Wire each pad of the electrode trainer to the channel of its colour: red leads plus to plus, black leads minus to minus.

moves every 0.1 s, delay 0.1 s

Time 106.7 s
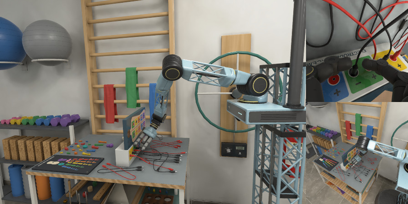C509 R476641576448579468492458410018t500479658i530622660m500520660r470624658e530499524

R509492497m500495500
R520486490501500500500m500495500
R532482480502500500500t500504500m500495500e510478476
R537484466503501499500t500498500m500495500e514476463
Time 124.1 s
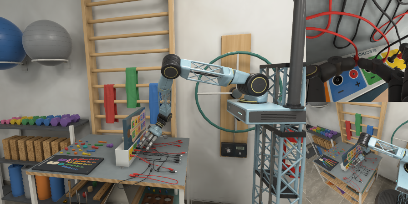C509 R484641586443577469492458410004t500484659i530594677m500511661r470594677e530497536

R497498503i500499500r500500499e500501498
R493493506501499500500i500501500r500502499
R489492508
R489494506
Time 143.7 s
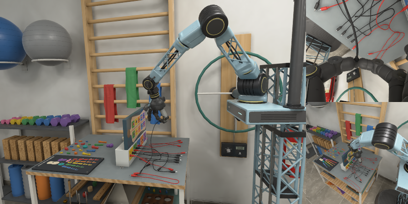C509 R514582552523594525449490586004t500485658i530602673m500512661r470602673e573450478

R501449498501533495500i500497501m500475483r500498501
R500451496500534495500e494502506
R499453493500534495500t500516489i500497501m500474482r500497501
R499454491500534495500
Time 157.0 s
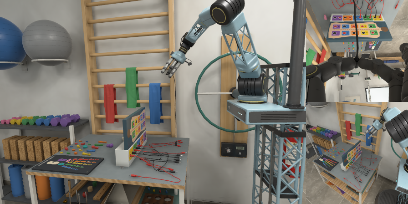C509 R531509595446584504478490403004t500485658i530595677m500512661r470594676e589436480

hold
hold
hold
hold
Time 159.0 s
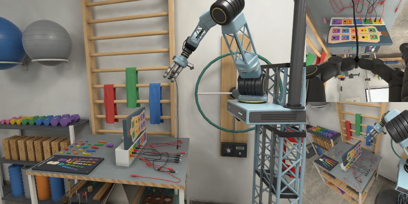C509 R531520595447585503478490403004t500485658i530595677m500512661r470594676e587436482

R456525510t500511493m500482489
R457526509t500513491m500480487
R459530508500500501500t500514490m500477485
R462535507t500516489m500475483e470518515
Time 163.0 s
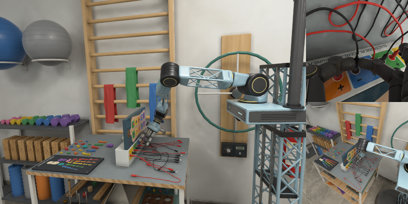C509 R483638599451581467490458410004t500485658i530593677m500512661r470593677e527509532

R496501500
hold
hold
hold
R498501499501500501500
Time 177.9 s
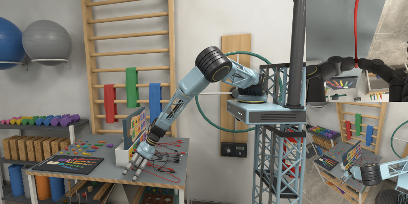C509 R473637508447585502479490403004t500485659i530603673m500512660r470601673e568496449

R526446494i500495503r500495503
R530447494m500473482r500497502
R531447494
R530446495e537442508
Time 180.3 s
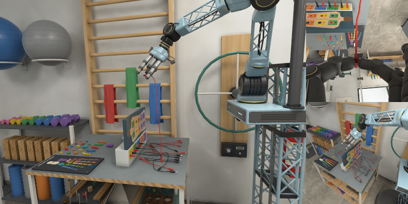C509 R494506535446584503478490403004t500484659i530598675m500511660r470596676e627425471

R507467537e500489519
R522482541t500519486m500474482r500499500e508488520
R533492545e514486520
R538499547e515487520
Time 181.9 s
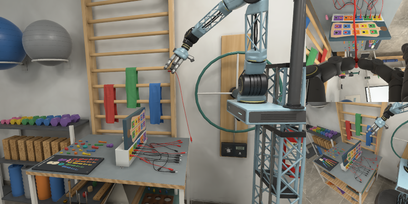C509 R536503598446584503479489403004t500485659i530598675m500511660r470595676e637408506

R510505515e491500503
R507504510e491501500
R504502505
R502501502
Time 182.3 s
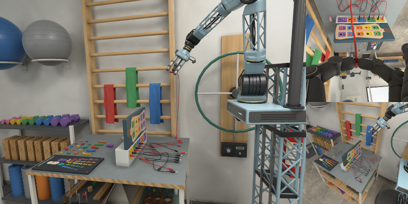C509 R540505604446584503479490403004t500485659i530598675m500511660r470595676e634408509

R501500501
hold
R500500500
hold
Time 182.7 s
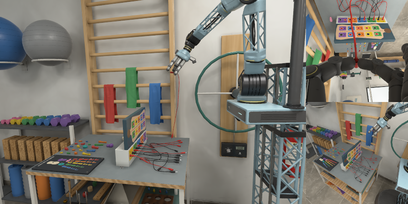C509 R540506604446584503478490403004t500485659i530598675m500511660r470595676e634408509

hold
hold
hold
hold
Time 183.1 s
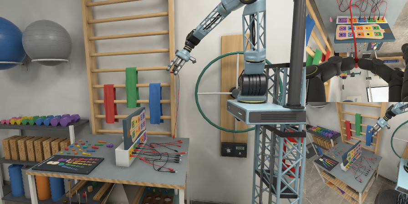C509 R540506604446584503478490403004t500485659i530598675m500511660r470595676e634408509

hold
hold
hold
hold
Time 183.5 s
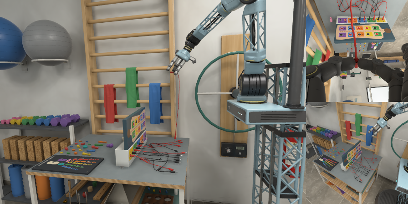C509 R540506604446584503478490403004t500485659i530598675m500511660r470595676e634408509

hold
hold
hold
hold
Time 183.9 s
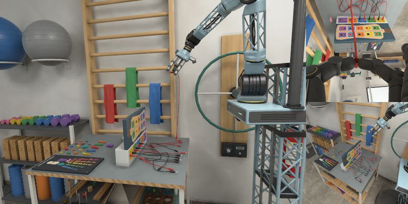C509 R540506604446584503478490403004t500485659i530598675m500511660r470595676e634408509

Rm500474483
hold
hold
hold
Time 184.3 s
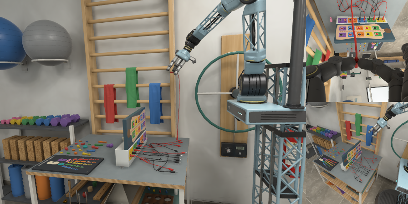C509 R540506604446584503478490403004t500485659i530598675m500512661r470595676e634408509

hold
hold
hold
hold
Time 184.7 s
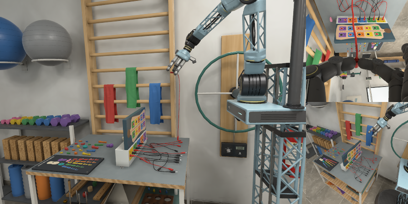C509 R540506604446584503478490403003t500485659i530598675m500512661r470595676e634408509

hold
hold
hold
hold
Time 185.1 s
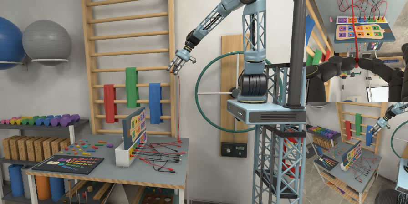C509 R540506604446584503478490403003t500485659i530598675m500512661r470595676e634408509

hold
hold
hold
hold
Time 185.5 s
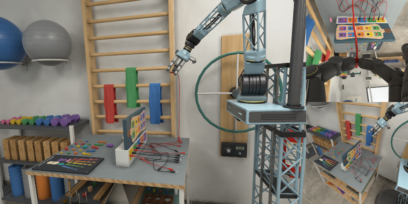C509 R540506604446584503478490403003t500485659i530598675m500512662r470595676e634408509

hold
hold
hold
hold
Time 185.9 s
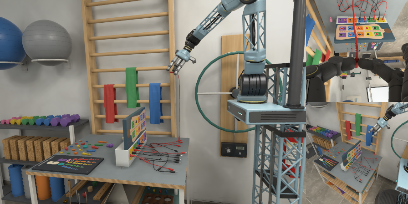C509 R540506604446584503478490403003t500485659i530598675m500512662r470595676e634408509

Rm500473481
hold
hold
hold
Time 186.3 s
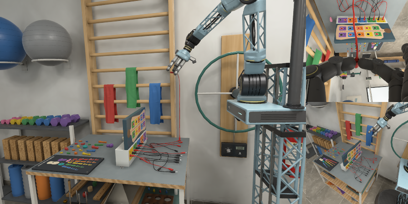C509 R540506604446584503478490403003t500485659i530598675m500512662r470595676e634408509

hold
hold
hold
hold
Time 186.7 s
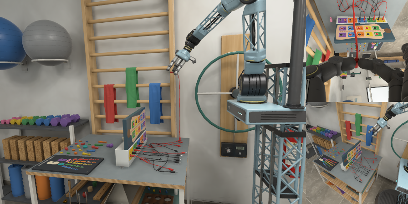C509 R540506604446584503478490403003t500485659i530598675m500512662r470595676e634408509

hold
hold
hold
hold
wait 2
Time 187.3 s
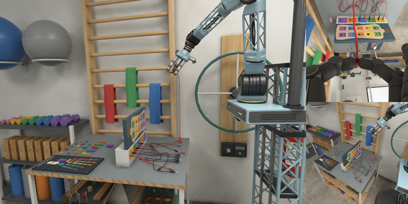C509 R540506604446584503478490403003t500485659i530598675m500512662r470595676e634408509

hold
Re492503494
Re486505490
Re482506487
Re482506488
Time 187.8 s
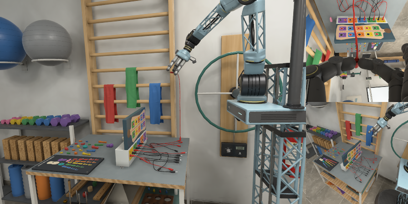C509 R540506604446584503478490403003t500485659i530598675m500512662r470595676e629409506

Re481507487
Re480508487
Re479509487
Rt500517487m500472480e478510487
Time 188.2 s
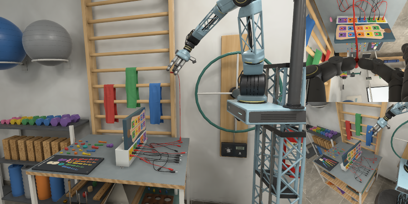C509 R540506604446584503478490403003t500485659i530598675m500512662r470595676e624411502

Re477510487
Re476511488
Re478511489
hold
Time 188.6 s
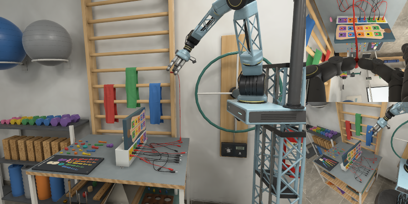C509 R540506604446584503478490403003t500485659i530598675m500512662r470595676e612417496

hold
hold
hold
R502506499
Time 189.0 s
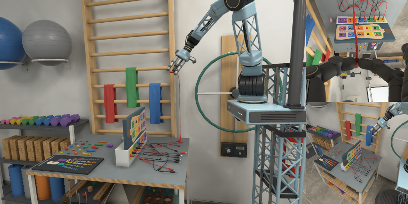C509 R540506604446584503478490403003t500485659i530598675m500512662r470595676e611417496

R504513499
R502524500
R495532502
R480535503
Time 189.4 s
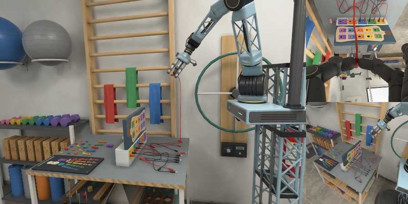C509 R541514604446584503478489403003t500485659i530598675m500512662r470595676e611416499

R467530506e489495528
R460525507e483498527
R458521507
R460523505
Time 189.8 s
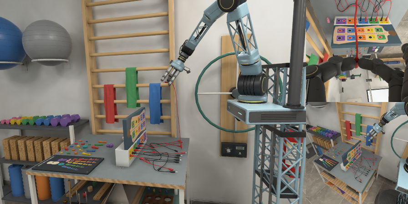C509 R528524607446584503478489403003t500485659i530598675m500512662r470595676e607415508

R461526504
R463532504499500501500
R463535504
R464539503499499501500
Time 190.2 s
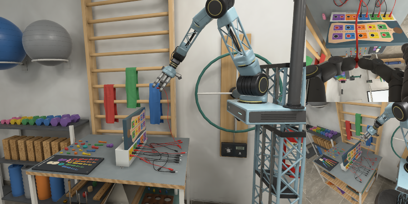C509 R511538609446584502478488403003t500485659i530598675m500512662r470595676e588423515

R464540501e455529507
R467541499499500501500e457530506
R471542496498500501500e462529506
R477544491497499501500e467526507
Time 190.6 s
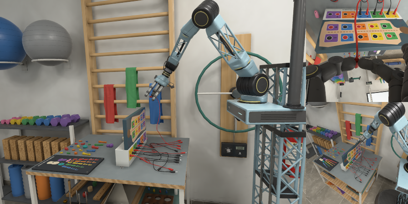C509 R498554608446584500479486403003t500485659i530598675m500512662r470595676e571434518

R484546485496498501500e472525506
R490547480495498501500e475524504
R493548478495499501500e476524503
R494548478495498502500e475525504
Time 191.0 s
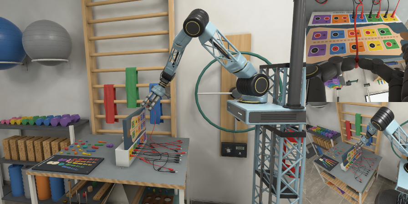C509 R493573601445584493481480404003t500485659i530598675m500512662r470595676e561444520

R496549479494498501500e475527507
R499550481493498501500e474530510
R503550483493498501500e474531513
R505550486493497501500e474534516
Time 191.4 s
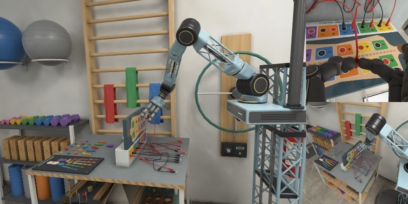C509 R492593593444582485484472405003t500485659i530598675m500512662r470595676e550455523

R506550489493497501500e474536519
R508549498493498501500t500517488m500472479e474539524
R510546509494498501500e475540531
R512545519495498501500e477542536
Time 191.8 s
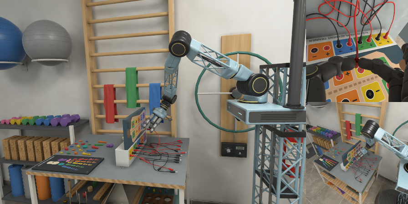C509 R495613591444579476487463408003t500485659i530598675m500512662r470595676e540471532

R512544525495498501500e480543539
R507544526
R499544526498500500500
R490539523499500500500
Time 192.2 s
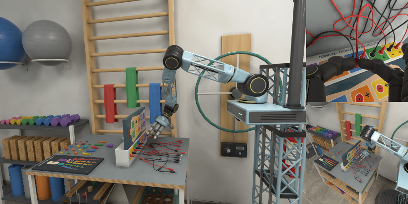C509 R498631601444578471489458410003t500485659i530598675m500512662r470595676e533488547

R483532518
R481522512
R484513507
R490506503
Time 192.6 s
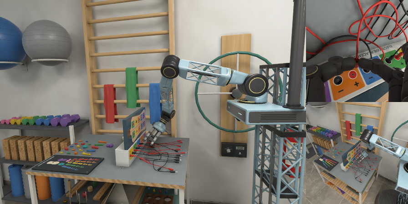C509 R491641607444577470489458410003t500485659i530598675m500512662r470595676e531498553

hold
R499500500
hold
hold
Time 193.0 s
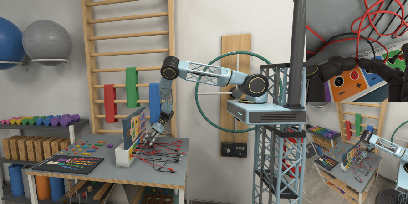C509 R490641607444577471489458410003t500485659i530598675m500512662r470595676e530499553

R495495504500499499500
R490490508
R488491508500499499500
R490496504e499502498
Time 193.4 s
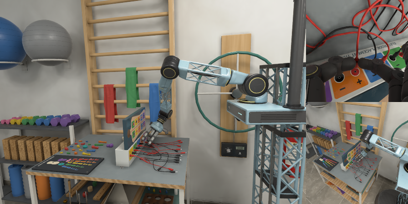C509 R487639610445578470490458410003t500485659i530598675m500512662r470595676e531498554

R492500501
R494501501
R497501501
hold
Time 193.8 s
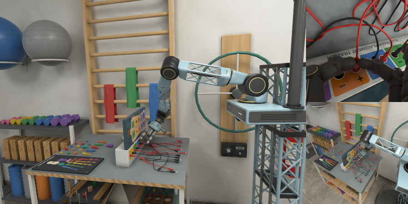C509 R484639610445578470490458410003t500485659i530598675m500512662r470595676e530499554

hold
hold
R497500499
R495501499
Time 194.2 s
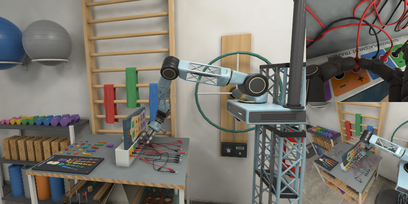C509 R484639610445578470490458410003t500485659i530598675m500512662r470595676e530499554

R494501499
R495501500
hold
R496500500
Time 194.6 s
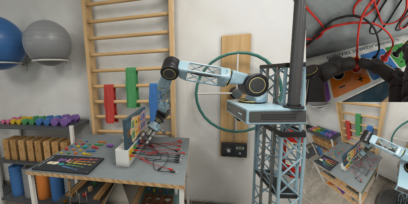C509 R483639610445578470490458410004t500485659i530598675m500512661r470595676e530500554

hold
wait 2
R497499500
R497499499501498501500
R496498498501497502500
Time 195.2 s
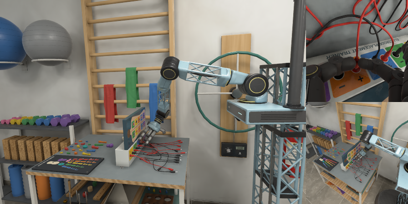C509 R483639610445578470490458410003t500485659i530598675m500512661r470595676e530500553

R496499497500497502500
R496498497500497501500m500472478
R495499497
R493499498
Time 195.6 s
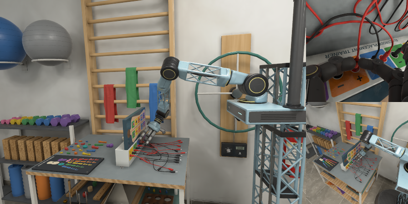C509 R482639610445578469493459409004t500485658i530598675m500512662r470595676e530500554

R492500498
R492500498
R492500498
hold
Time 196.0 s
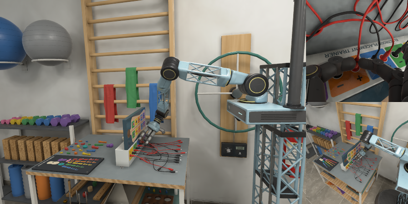C509 R482639610446578469493459409004t500485658i530598675m500512662r470595676e530500554

hold
R495500498m500469475
R496500497t500514492m500475482
R497500497t500505498m500490495
Rt500499500m500501500
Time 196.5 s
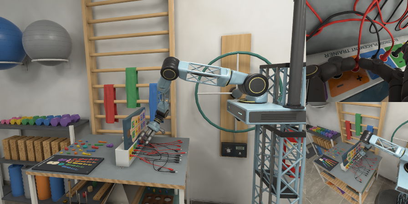C509 R482639610445578469493459409004t500485658i530598675m500512662r470595676e530500554

hold
Rm500502500
Rt500499499
R499500499t500497499m500504500
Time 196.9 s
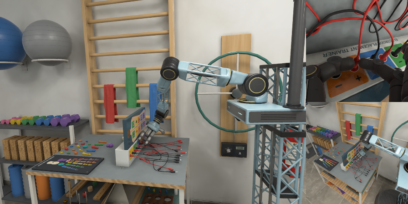C509 R481639609445578468494459409007t500483658i530598675m500514662r470595676e530500554

Rt500495499i500509495m500506499r500510495
Rt500495500i500515491m500504499r500519490
Rt500498500i500516490r500520488
R501500500t500501500i500514490r500516489
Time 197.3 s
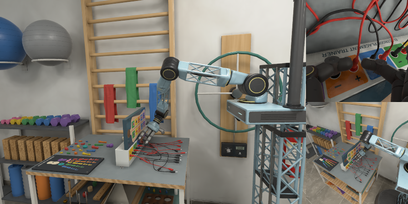C509 R481639609445577468494459409016t500479658i530610668m500518661r470610668e530500554

R506502498500500498500i500512491r500510492
R510505496499501496500i500510492r500510492
R508505496i500507494
R502504498m500499499r500505496
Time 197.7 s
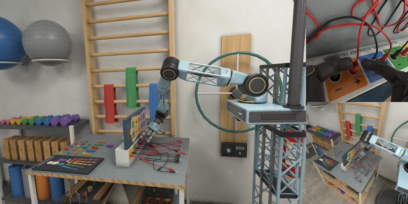C509 R483640608448579468492458410015t500480657i530623659m500518661r470621660e530500553

R499502500
Ri500503497
hold
Rt500503500i500503497m500497500
R500500500t500505500m500495500
hold
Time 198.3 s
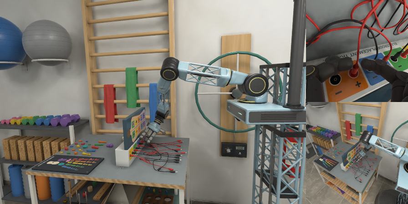C509 R483641608448579468492458410012t500481658i530622660m500516660r470625657e530501553

Rt500504500m500495500
Rt500503500m500495500
Rt500503500m500495500
Rt500502498i500503497m500495497
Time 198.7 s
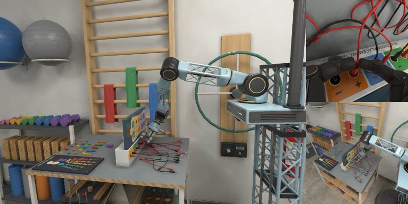C509 R483641608448579468492458410003t500485658i530621660m500511660r470625657e530501553

Rt500510494i500500499m500483489r500496503
Rt500517489i500497503m500473480r500493506
Rt500519488i500494505m500471478r500492507
R499499500i500494505r500492506
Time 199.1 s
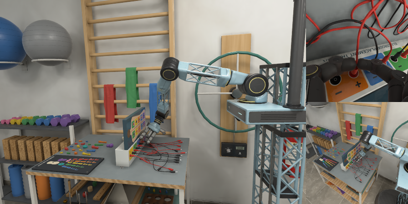C509 R483641608448579468492458410000t500487656i530617663m500509659r470620661e530501553

R496498501i500493505r500492506
R493498501i500494504r500492506
R490499502i500496503r500492505
R488499502i500495503r500492505
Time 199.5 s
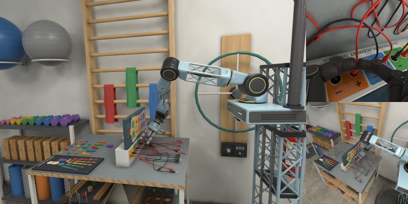C509 R483641608448579468492458410000t500488656i530610669m500509658r470612668e530501553

R487499502i500495503m500471480r500496503
R486498501i500498501r500495503
R486499501i500497501
R488498501i500497502r500501499
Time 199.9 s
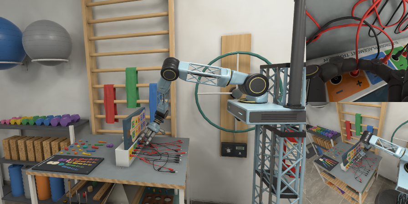C509 R482641608448579468491458410000t500488655i530605672m500509658r470607671e530501553

R494499500
R499498500i500495502
R502498499i500499501
R503498499
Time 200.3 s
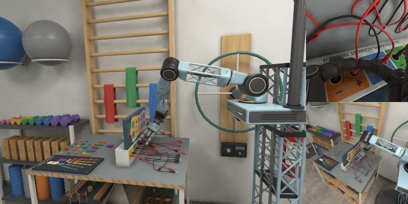C509 R482641608447579468492458410000t500488656i530602674m500509658r470602674e530501553

Ri500498501
R502499499i500503498
hold
Rt500519488i500501499m500471478
